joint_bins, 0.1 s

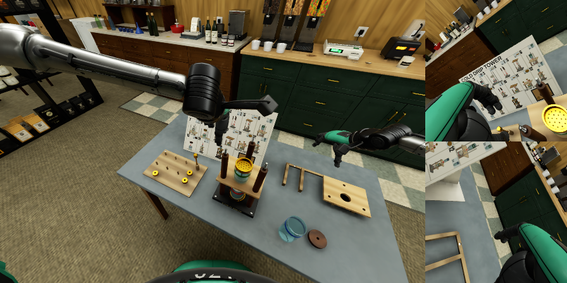R joints 58 82 -75 96 68 -35 7, 496 -454 918, 4 -18 -98, 97 24 0, 96, tips 15 -10 124, 24 101 126, 6 103 125, -10 40 66, -21 39 59. L joints 118 28 -108 121 65 -69 92, 422 -23 1086, 4 -2 -100, -98 18 -5, 35, tips 15 -22 124, 23 -72 125, 6 -72 125, -10 -40 66, -22 -39 59. Torso joints 330. Base. Head 0 43. Camera 103 -1 1388, 70 0 -72, 0 -100 0

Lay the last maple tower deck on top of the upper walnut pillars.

122 130 124 119 151 140 102 255 128 128 128 128 128 128 128 128 128 128 128 128 128 128 128 128 134 123 120 129 136 116 94 128 128 128 128 128 128 128 128 128 128 128 128 128 128 128 130 128 128 128 128 128
